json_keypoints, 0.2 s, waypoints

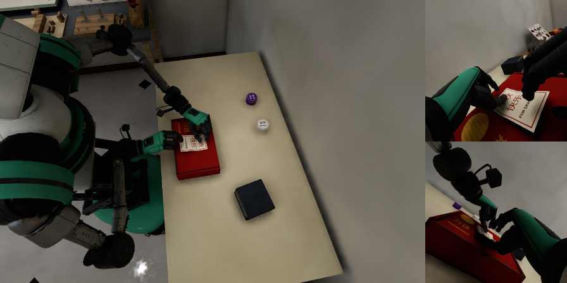R 386 -3 108, 74 3 -67, 67 6 74, 26, tips 15 26 124, 24 67 126, 7 67 125, -10 40 66, -21 39 59. L 498 -1 87, 20 -56 -80, -69 50 -52, 7, tips 26 -30 124, 15 -61 125, 6 -43 74, -10 -40 66, -21 -39 59. Base. Camera 455 -387 854, 9 43 -90, 98 -19 1
{"right": {"points": [297.7, -6.8, 188.6, 371.0, -4.3, 90.9, 401.9, -1.3, 125.0], "thumb": [15.0, 25.8, 124.1], "index": [23.7, 66.9, 125.6], "middle": [6.6, 66.9, 124.9], "ring": [-9.6, 40.4, 65.9], "little": [-21.0, 39.0, 59.3]}, "left": {"points": [473.7, 66.6, 182.9, 488.6, 6.0, 79.5, 507.1, -7.6, 93.6], "thumb": [25.9, -30.2, 124.3], "index": [15.5, -60.9, 125.4], "middle": [6.3, -43.3, 74.2], "ring": [-10.1, -40.1, 65.9], "little": [-21.1, -38.8, 59.4]}, "base": [0.0, 0.0, 0.000]}

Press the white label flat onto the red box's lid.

{"right": {"points": [301.3, -6.5, 186.4, 375.2, -4.3, 89.2, 405.7, -1.4, 123.2], "thumb": [14.9, 25.6, 124.2], "index": [23.7, 67.0, 125.8], "middle": [6.6, 67.3, 125.7], "ring": [-9.7, 40.6, 65.0], "little": [-20.9, 39.7, 58.5]}, "left": {"points": [477.3, 67.6, 166.5, 487.0, 14.9, 56.5, 520.4, -9.0, 81.4], "thumb": [-4.7, -9.7, 123.3], "index": [15.3, -61.1, 125.5], "middle": [6.2, -43.4, 73.8], "little": [-20.7, -38.8, 59.4]}, "base": [0.1, 0.2, 0.000]}
